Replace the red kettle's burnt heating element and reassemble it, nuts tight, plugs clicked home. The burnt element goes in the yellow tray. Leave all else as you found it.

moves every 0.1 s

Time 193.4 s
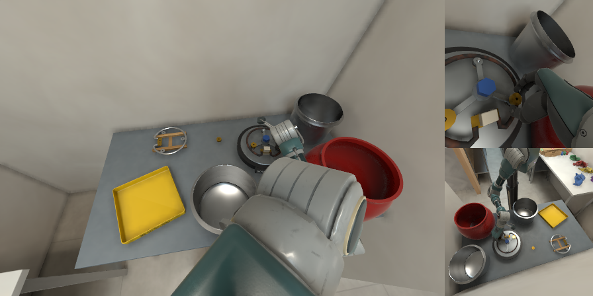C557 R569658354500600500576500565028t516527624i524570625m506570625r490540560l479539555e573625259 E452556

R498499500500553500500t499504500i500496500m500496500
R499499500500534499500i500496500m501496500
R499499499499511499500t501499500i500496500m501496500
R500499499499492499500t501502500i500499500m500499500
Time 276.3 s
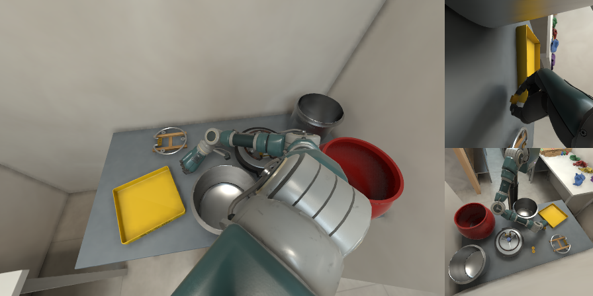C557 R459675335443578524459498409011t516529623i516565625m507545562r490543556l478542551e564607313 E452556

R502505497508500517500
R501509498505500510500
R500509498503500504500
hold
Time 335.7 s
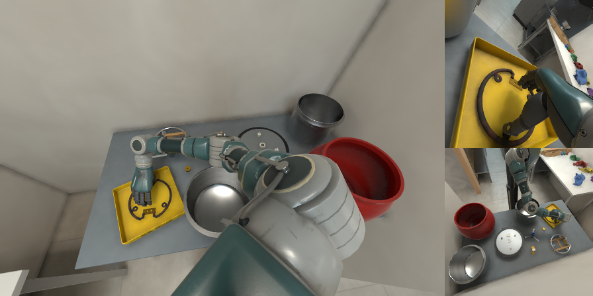C557 R426672303488598487502487401084t515493623i521592625m504592625r488593621l472594607e504611316 E452556

R501472505500504499500t500510502
R502477514499510498500
R505485529499518497500
R507493542499526495500t500501500
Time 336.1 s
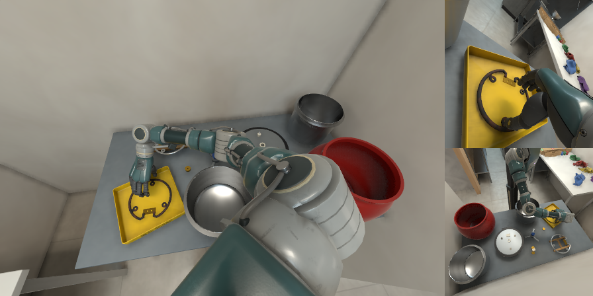C557 R427664311489599488484487402077t515501624i521592625m504592625r488593621l472594607e509609320 E452556

R508498550499531494500e519492512
R507499552499532494500
R507498553499532494500
R508498552499532494500
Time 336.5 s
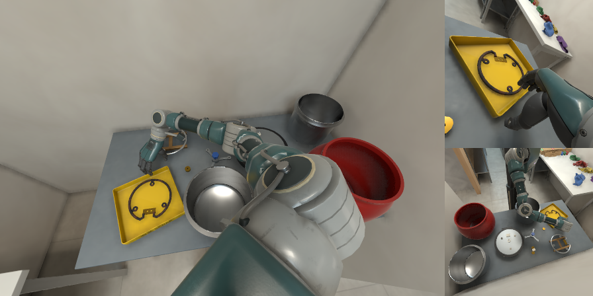C557 R430664333493599490442488420076t515501624i521592625m504592625r488593621l472594607e516606324 E452556

R508498552500532494500
R508498552500532494500
R507498552500532494500
R508498552500532494500
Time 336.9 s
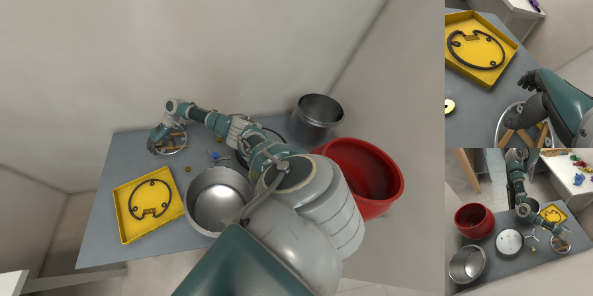C557 R433664355498600491411494454076t515501624i521592625m504592625r488593621l472594607e519603327 E452556

R507500549500530495500
R507502545500528495500
R505507532500521496500
R503514517500511498500
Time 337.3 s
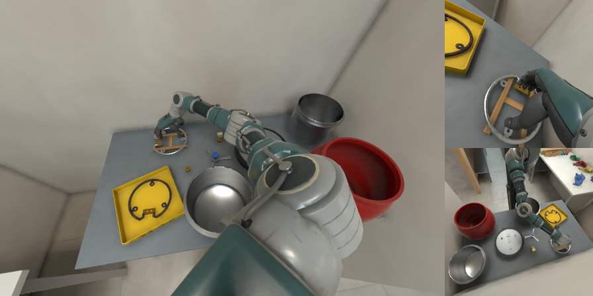C557 R436666372501599489401500487076t515501624i521592625m504592625r488593621l472594607e518600328 E452556

R500513505500504499500
R500506500
R500500498501500500500
hold
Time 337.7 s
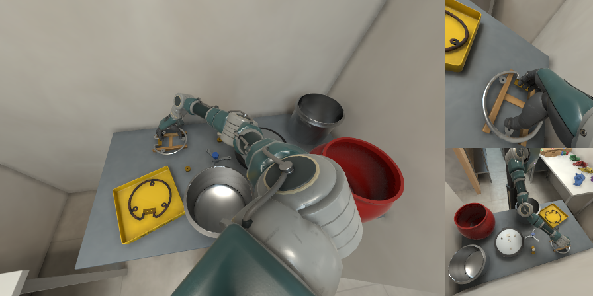C557 R436669372501599489401500489076t515501624i521592625m504592625r488593621l472594607e515601328 E452556

hold
R500504499
R500512499
R500519499500501500500
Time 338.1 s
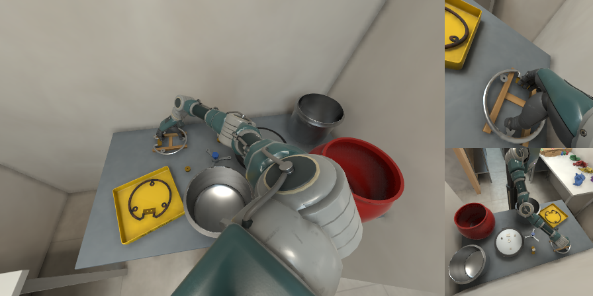C557 R436672373501599489401500489076t515501624i521592625m504592625r488593621l472594607e514601327 E452556

R501521499
R501519499
R501515498
R500509498t500494500i500506500m500506500r500506500l500505498
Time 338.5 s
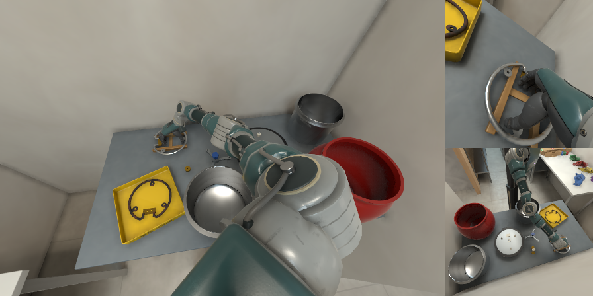C557 R436680373501599489401500490077t515501624i521592625m504592625r488594621l472594607e508602325 E452556

R501503499t500489500i500512500m500512500r500509500l500509496
Rt500488498i500512499m500516499r500512500l500508496
R502499499t500490498m500515499r500507500l500506497
Rt500488497m500516498r500504500
